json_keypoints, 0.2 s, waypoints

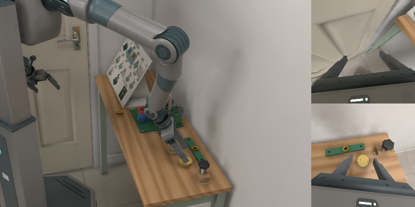R 256 -685 56, 31 -46 -83, -83 -56 0, 80. L 317 284 -12, 58 6 -81, 47 -84 27, 128. Base. Camera -864 -1281 1059, 71 48 -52, 59 -81 5
{"right": {"points": [219.4, -629.8, 156.0, 297.9, -656.6, 55.8, 214.6, -712.8, 56.0]}, "left": {"points": [247.5, 276.4, 86.0, 351.3, 221.3, 8.2, 282.4, 346.2, -31.4]}, "base": [0.0, 0.0, 0.000]}

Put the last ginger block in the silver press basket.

{"right": {"points": [223.9, -639.8, 126.1, 302.6, -666.2, 26.0, 219.7, -722.9, 26.0]}, "left": {"points": [246.9, 275.6, 85.7, 351.2, 221.4, 8.0, 282.2, 346.4, -31.0]}, "base": [0.4, 0.4, 0.000]}
